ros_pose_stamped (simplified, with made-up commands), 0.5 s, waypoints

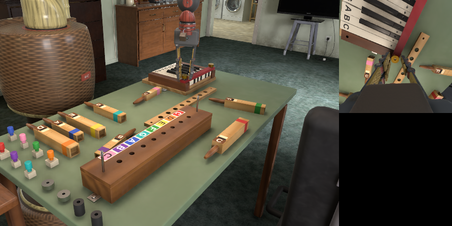R 587 137 87, 1 0 -100, 98 18 1, 33. Base. Camera 925 -950 468, -31 84 -44, 93 36 3
pose: {position: {x: 0.5865, y: 0.1374, z: 0.0865}, orientation: {x: 0.639, y: 0.769, z: 0.003, w: 0.002}}
gripper: {position: 0.0330}
base: {forward: 0.0000, left: 0.0000, turn_left: 0.000}

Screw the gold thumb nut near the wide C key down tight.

pose: {position: {x: 0.5866, y: 0.1390, z: 0.0881}, orientation: {x: 0.168, y: 0.986, z: 0.002, w: 0.004}}
gripper: {position: 0.0150}
base: {forward: -0.0001, left: -0.0002, turn_left: 0.000}
